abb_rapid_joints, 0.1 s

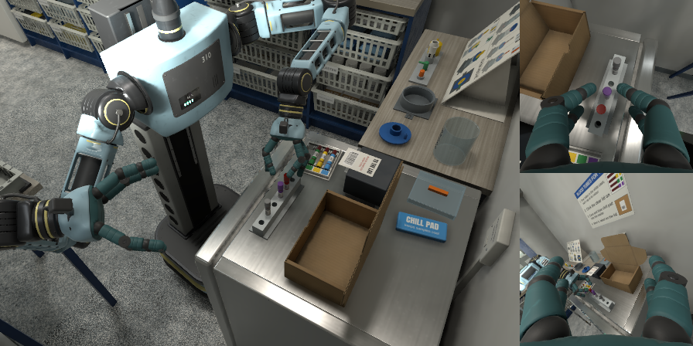R joints 21 48 41 106 -67 90 -94, 431 -372 363, 61 79 -12, 69 -59 -42, 112, tips 19 -66 131, 19 66 131, -19 66 131, -19 -66 131. L joints 103 43 -102 127 -102 44 -64, 418 -21 116, 28 -58 -77, -90 -43 -1, 26, tips 19 21 131, 19 -21 131, -19 -42 131, -19 42 131. Torso joints 647. Base. Camera 807 -517 855, -44 47 -76, 76 64 -5
T_ROB_R: MoveAbsJ [21.3,48.5,41.2,105.5,-67.3,90.5,-93.7], vmax, fine, tool0;
T_ROB_R: g_MoveTo 111.7;
T_ROB_R: Set_thumb [18.6,-65.8,131.2];
T_ROB_R: Set_index [18.6,65.7,131.2];
T_ROB_R: Set_middle [-18.6,65.7,131.2];
T_ROB_R: Set_ring [-18.6,-65.7,131.2];
T_ROB_L: MoveAbsJ [102.6,43.0,-102.2,126.8,-101.7,44.4,-64.1], vmax, fine, tool0;
T_ROB_L: g_MoveTo 26.3;
T_ROB_L: Set_thumb [18.5,21.4,131.3];
T_ROB_L: Set_index [18.6,-21.1,130.9];
T_ROB_L: Set_middle [-18.6,-41.7,131.2];
T_ROB_L: Set_ring [-18.6,41.7,131.2];
Set_torso [646.7];
Set_base [0.0,0.0,0.0];

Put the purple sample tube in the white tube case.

T_ROB_L: MoveAbsJ [101.4,43.5,-102.2,127.1,-104.0,42.2,-63.1], vmax, fine, tool0;
T_ROB_L: g_MoveTo 26.5;
T_ROB_L: Set_thumb [18.5,21.8,131.4];
T_ROB_L: Set_index [18.6,-21.9,131.1];
T_ROB_L: Set_middle [-18.6,-42.1,131.2];
T_ROB_L: Set_ring [-18.6,42.0,131.2];
